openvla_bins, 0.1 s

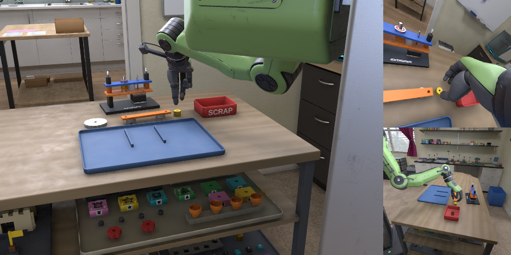R -41 -88 1156, 0 93 36, 17 -36 92, 29, tips 15 25 125, 24 69 126, 6 68 125, -10 40 66. Base. Camera 1245, -1 -93 -36

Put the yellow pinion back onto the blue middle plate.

128 128 128 128 128 128 78 128 128 128 128 128 128 128 128 128 128 128 128 128 128 128
